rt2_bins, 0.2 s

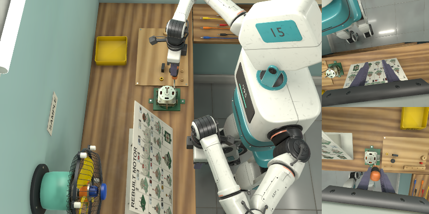R 352 -242 221, 0 0 -100, -27 -96 0, 31. L 339 177 283, 0 0 -100, 16 99 0, 51. Base. Camera 526 628 1578, -6 -46 -89, -99 14 -1

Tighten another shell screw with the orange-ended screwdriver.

0 127 127 128 127 129 41 211 128 128 128 128 128 128 154 128 128 128
